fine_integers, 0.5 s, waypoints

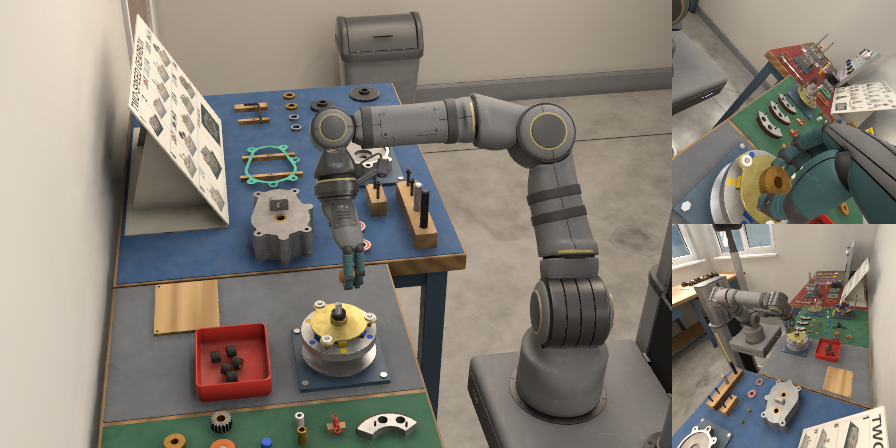R 373 -96 135, 0 0 -100, 1 100 0, 24, tips 13 20 105, 20 57 105, 5 57 105. Base. Camera 547 993 979, -12 -82 -56, -99 15 -1
37252,-9586,13464,206,31401,-15,2445,1284,2000,10451,1984,5685,10537,465,5725,10501,0,0,0

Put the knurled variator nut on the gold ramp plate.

39494,-6404,14297,-9639,29888,28,965,1388,3596,10048,1882,4933,10334,545,4990,10303,-10,7,-1
